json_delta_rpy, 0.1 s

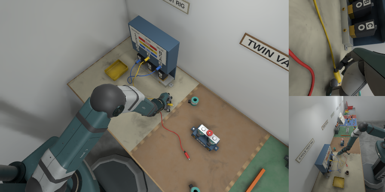R 662 3 849, 32 -42 -85, 80 60 0, 17, tips 17 24 106, 17 69 107, 7 43 74. Camera 322 -241 1803, 26 37 -89, 72 -69 -8

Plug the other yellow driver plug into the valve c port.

{}
